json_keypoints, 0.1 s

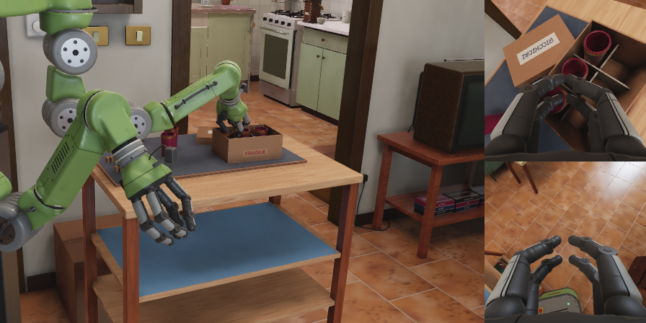R 512 -208 143, 62 -10 -78, -20 -98 -2, 10, tips 18 -13 147, 18 13 146, -18 13 146, -18 -13 146. L 401 645 92, -2 61 -79, 95 -23 -21, 0, tips 18 6 146, 18 -6 147, -18 -8 146, -18 7 146. Base. Camera 824 -1128 618, -20 92 -33, 97 23 6
{"right": {"points": [437.6, -195.5, 236.2, 515.0, -193.5, 143.3, 509.1, -222.6, 142.6], "thumb": [18.4, -13.2, 146.8], "index": [18.4, 12.6, 146.4], "middle": [-18.4, 13.1, 146.5], "ring": [-18.4, -13.1, 146.5]}, "left": {"points": [403.7, 571.9, 187.2, 410.3, 643.1, 90.3, 391.3, 647.7, 94.4], "thumb": [18.5, 6.4, 146.1], "index": [18.4, -6.1, 146.6], "middle": [-18.4, -8.1, 145.9], "ring": [-18.4, 7.2, 146.2]}, "base": [0.0, 0.0, 0.000]}

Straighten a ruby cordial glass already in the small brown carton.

{"right": {"points": [437.6, -195.3, 236.4, 514.9, -193.2, 143.5, 509.0, -222.6, 142.7], "thumb": [18.4, -13.2, 146.2], "index": [18.4, 12.9, 146.5], "middle": [-18.4, 13.0, 147.0], "ring": [-18.4, -13.0, 147.0]}, "left": {"points": [403.3, 572.2, 185.6, 409.8, 643.3, 88.7, 390.8, 647.9, 92.8], "thumb": [18.5, 6.5, 145.3], "index": [18.4, -5.2, 145.4], "middle": [-18.4, -6.6, 144.9], "ring": [-18.4, 5.2, 145.2]}, "base": [0.0, 0.1, 0.000]}
